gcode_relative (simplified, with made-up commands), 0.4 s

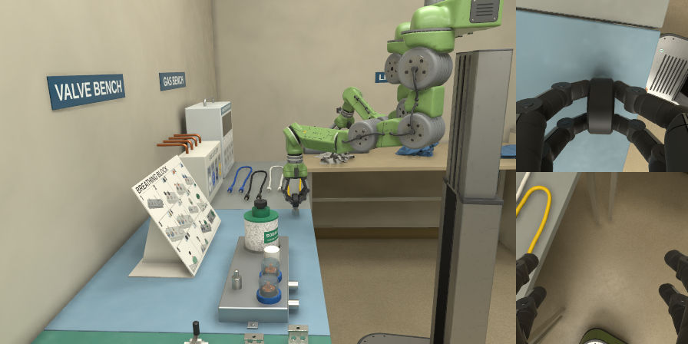R 326 -623 1054, 24 -41 -88, -86 -50 0, 119, tips 19 -68 146, 18 67 147, -18 67 147, -18 -67 146. L 477 -69 917, 0 -1 -100, -97 -24 0, 14, tips 19 14 144, 18 -16 145, -18 -16 145, -18 15 145. Base. Camera 286 1389 1407, 22 -94 -25, -98 -22 -3

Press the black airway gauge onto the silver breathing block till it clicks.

T2 G91 G1 X-0.2 Y0.0 Z20.2 A0.0 B0.0 C0.0 S0.5
T2 M100 (thumb) 0.1 -0.2 1.1
